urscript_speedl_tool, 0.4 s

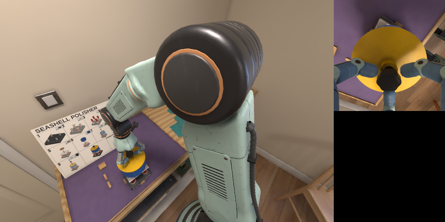R -169 524 313, 0 100 -1, 67 -1 -75, 36, tips 0 -26 132, 22 13 132, -23 13 133. Base. Camera 1571, 0 64 77, 100 0 0

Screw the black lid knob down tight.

speedl(in_tool([0.001, -0.001, -0.003, 0.00, 0.00, 0.05]), a=5)
rq_move(209)
set_thumb([0.000, 0.014, 0.000])
set_index([-0.011, -0.004, 0.000])
set_middle([0.013, -0.006, 0.000])
set_base([0.000, 0.000, 0.000])
